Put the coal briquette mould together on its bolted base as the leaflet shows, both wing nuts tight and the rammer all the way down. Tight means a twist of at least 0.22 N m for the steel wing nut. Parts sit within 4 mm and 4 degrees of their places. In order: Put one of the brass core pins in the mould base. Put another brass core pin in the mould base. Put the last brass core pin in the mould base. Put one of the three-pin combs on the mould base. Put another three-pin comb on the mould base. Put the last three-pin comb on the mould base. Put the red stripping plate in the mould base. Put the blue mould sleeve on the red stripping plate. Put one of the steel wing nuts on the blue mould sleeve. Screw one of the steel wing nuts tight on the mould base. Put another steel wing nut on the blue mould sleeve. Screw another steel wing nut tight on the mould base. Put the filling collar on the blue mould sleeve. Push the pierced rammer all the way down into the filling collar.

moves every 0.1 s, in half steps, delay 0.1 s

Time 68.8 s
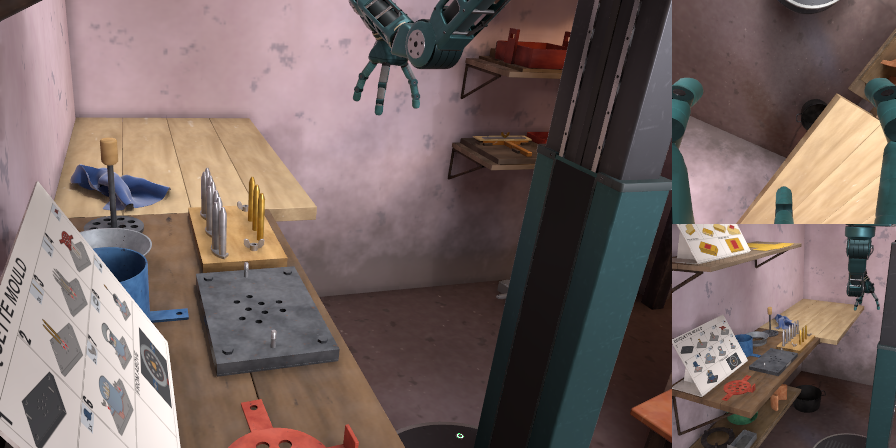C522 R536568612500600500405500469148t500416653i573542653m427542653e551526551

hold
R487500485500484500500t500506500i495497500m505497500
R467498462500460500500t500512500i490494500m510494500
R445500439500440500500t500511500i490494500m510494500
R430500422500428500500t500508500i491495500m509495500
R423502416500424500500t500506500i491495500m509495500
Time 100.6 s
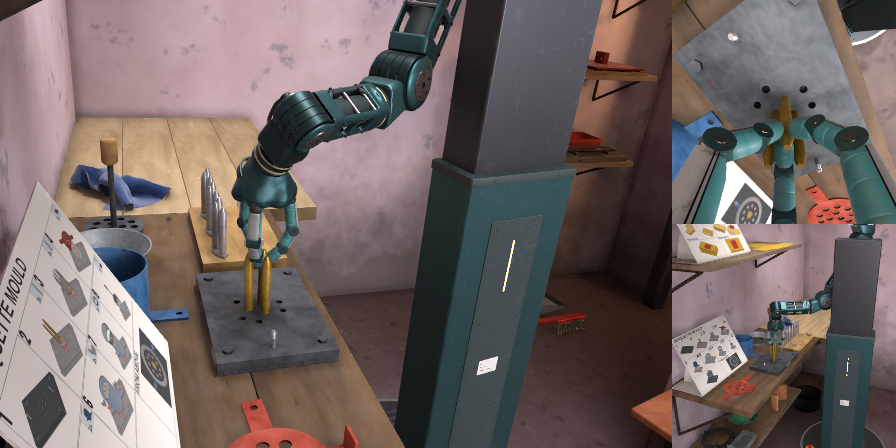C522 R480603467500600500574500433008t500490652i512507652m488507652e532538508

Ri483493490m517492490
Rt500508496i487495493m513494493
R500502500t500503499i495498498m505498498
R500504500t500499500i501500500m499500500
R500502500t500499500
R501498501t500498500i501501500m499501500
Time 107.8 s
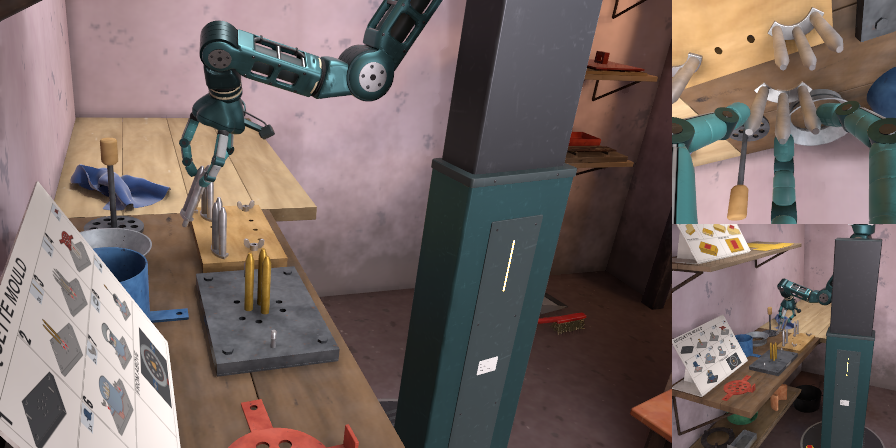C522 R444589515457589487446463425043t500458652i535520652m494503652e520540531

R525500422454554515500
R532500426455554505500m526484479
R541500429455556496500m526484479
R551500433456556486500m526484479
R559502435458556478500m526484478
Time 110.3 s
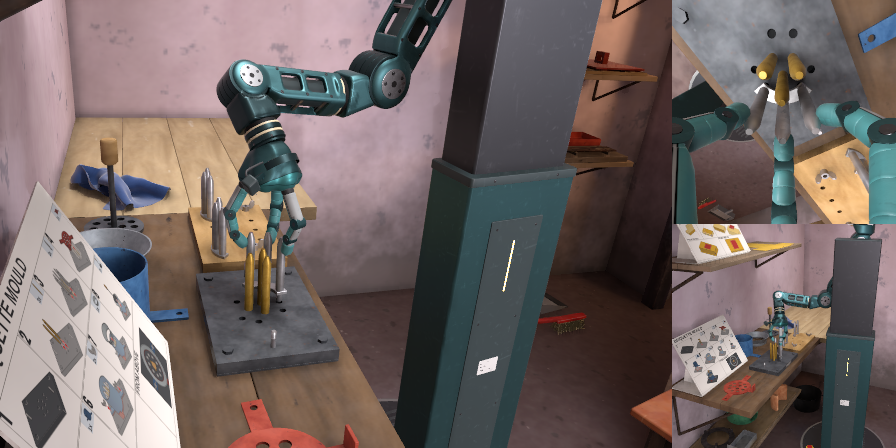C522 R482600474501600500426500568043t500458652i535520652m494503653e524540522

R500508500i473483489m525482479
R500510500i473483489m525482479
R500510500i473483489m525482479
R500508500i473483489m525482479
R501506501i473483489m524482479
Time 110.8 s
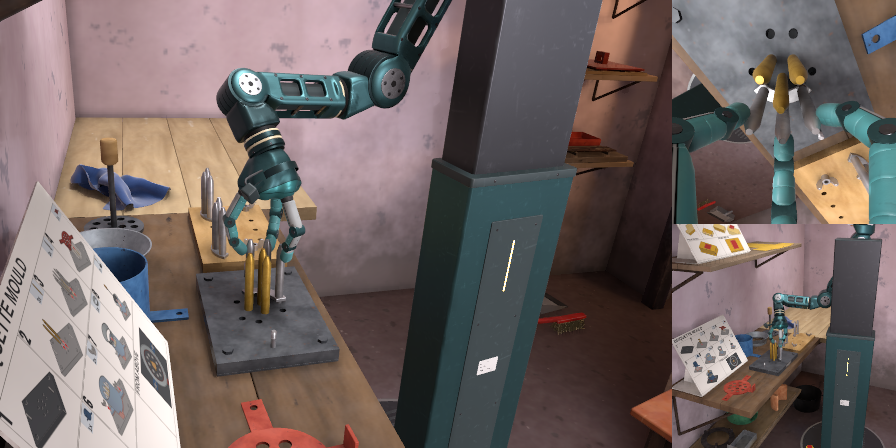C522 R482603474501600500426500568043t500458652i535520652m494503653e523540522

R501504501i473483489m524482479
Ri473483489m524482479
Ri473483489m524482479
R500498500i473483489m524482479
Rt500500499i494496498m508493493
Rt500484499i511507500m494503500
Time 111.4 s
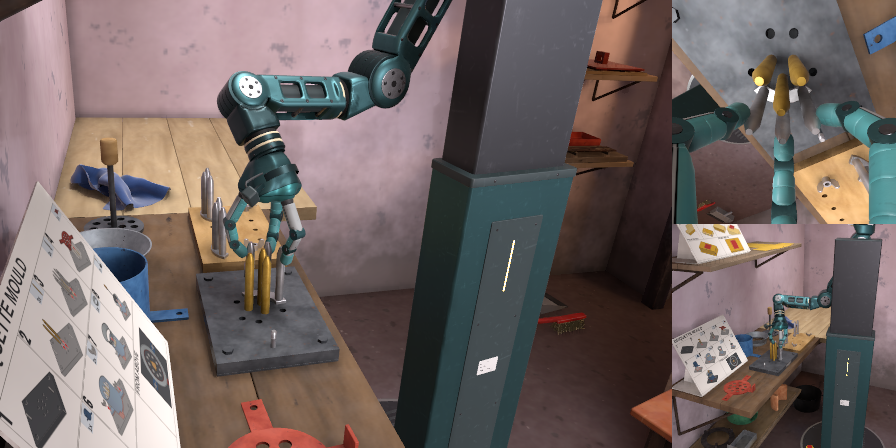C522 R482603474500600500426500568044t500457652i535520652m494503652e524540522

Rt500482499i512507500
Rt500482499i514508501m494503500
R501502501t500500501i505503500m493504500
Rt500509501i498499500m495503501
R500502500t500511501i495497500
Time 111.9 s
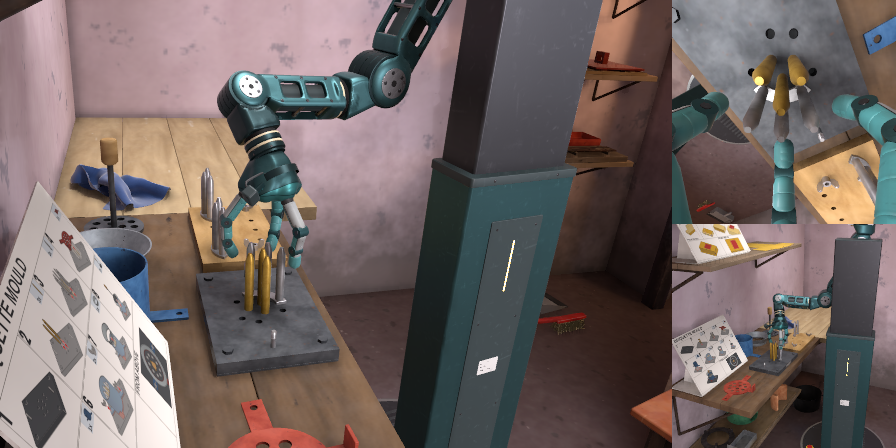C522 R482604474500600500426500568067t500445652i546527652m485508652e524540522

hold
Rt500503500
hold
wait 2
R500484500
R500468500
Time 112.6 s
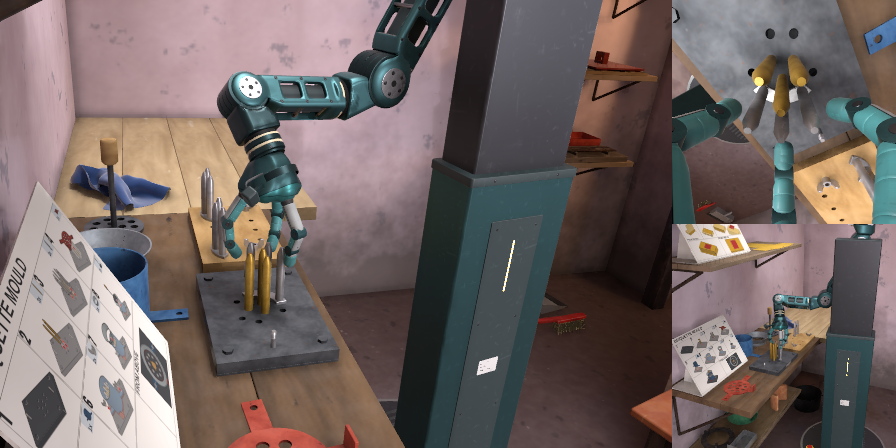C522 R482601474500600500426500568062t500450652i544525653m485509653e524540522

R501462501
R501468501
R500482500
R500494500
hold
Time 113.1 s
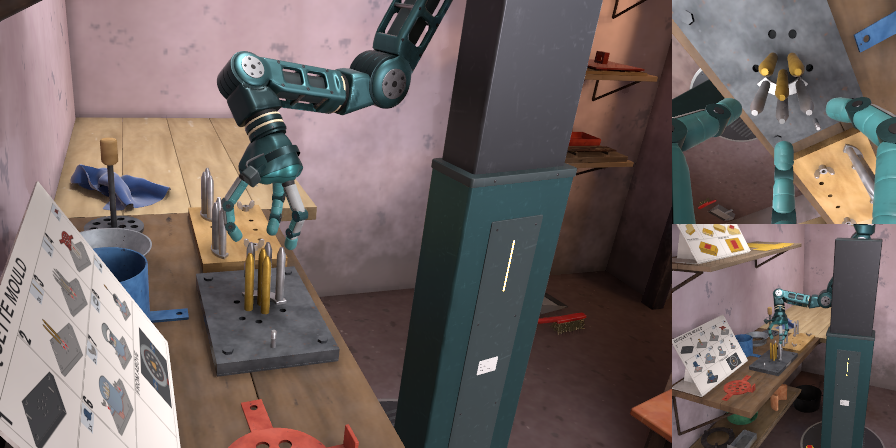C522 R482596474500600500426500568062t500450652i544525653m485509653e524540522

hold
Rt500514501i501501500m494503499
Rt500511503m493504500
Rt500511502m493504500
Rt500513500m491505501
Rt500515499m491505501
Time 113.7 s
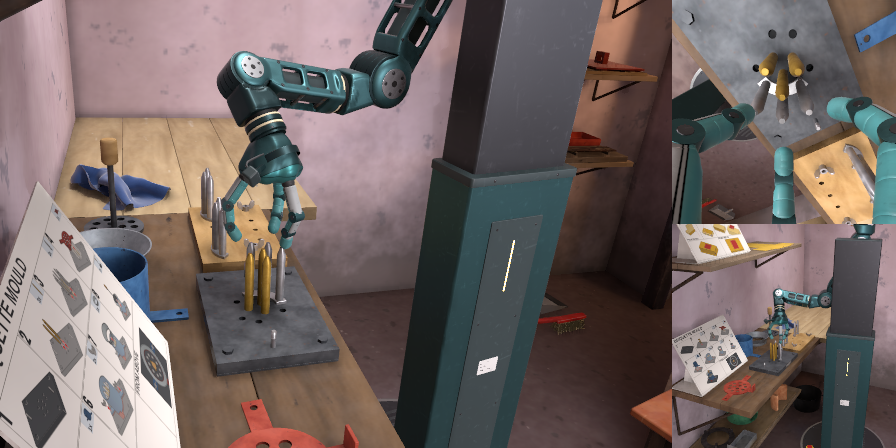C522 R482596474500600500426500568059t500466655i544526653m476514653e524540522

Rt500515498m491505501
Rt500511498m491505500
Rm491505500
Rm491505500
Rm491505499
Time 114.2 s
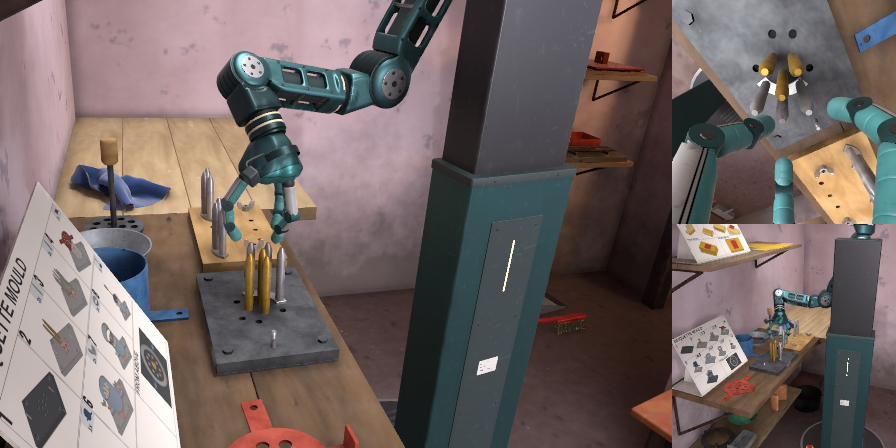C522 R482596474500600500426500568059t500482652i545526653m461522653e524540522

Rm492505499
hold
R497498503500504500500
R484492521500524500500
R469486542500548500500
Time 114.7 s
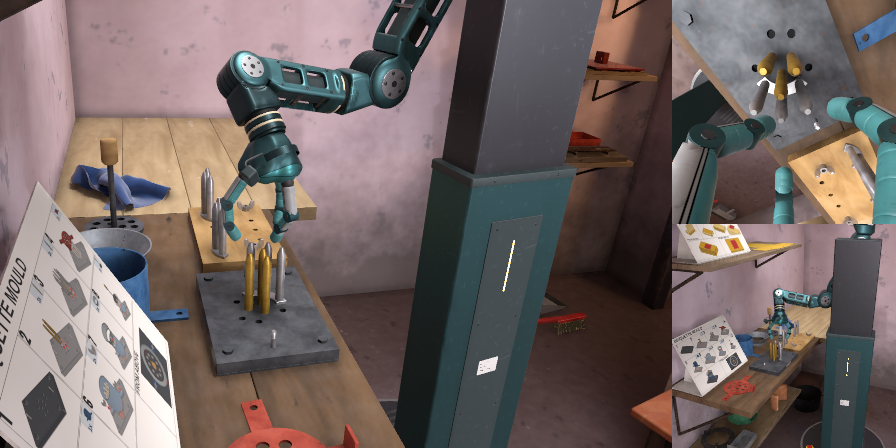C522 R480595476500600500431500573064t500482652i545526653m455526653e524541524

R453486566500568500500
R441490582500580500500
R439496593500584500500
R442500596501580501500
R445500596501576501500
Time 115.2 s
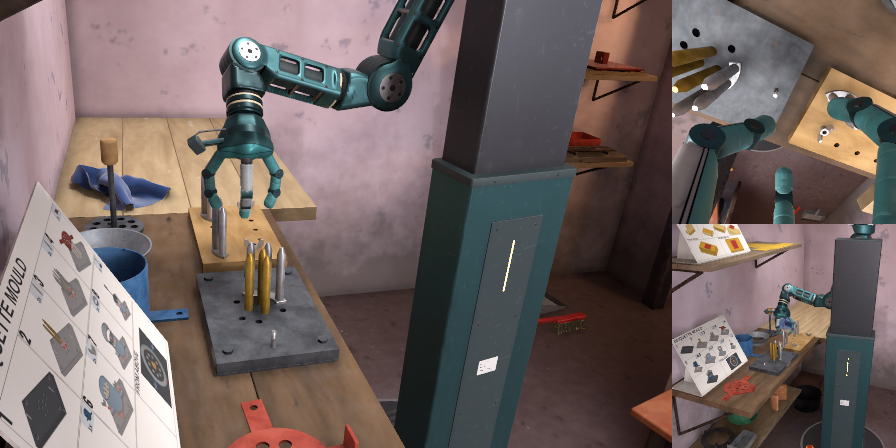C522 R465593500501600500500500600064t500482652i545526653m455526652e527544535

R448502599501572501500
R451502601501570501500
R455504602501566501500
R458502605501566501500
R458502605501564501500
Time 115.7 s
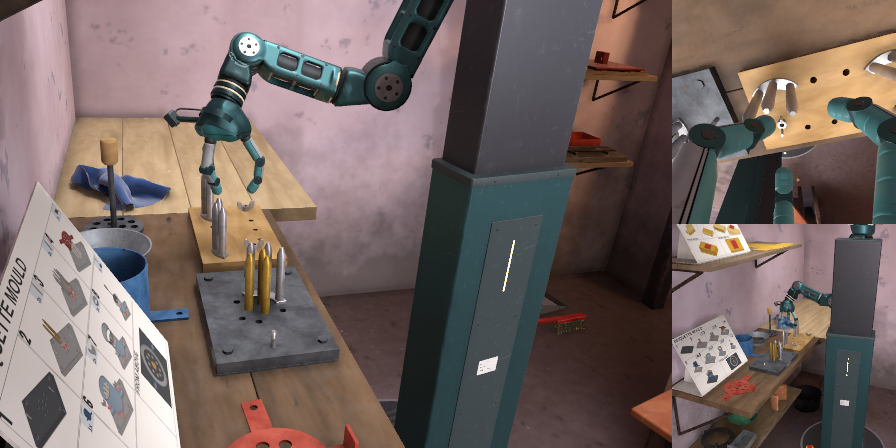C522 R453594527500600499559500581064t500482652i545526653m455526652e528545543

R456500604501562501500
R452498600503562500500
R449496597503562500500
R450496590501558501500
R462504568501542501500
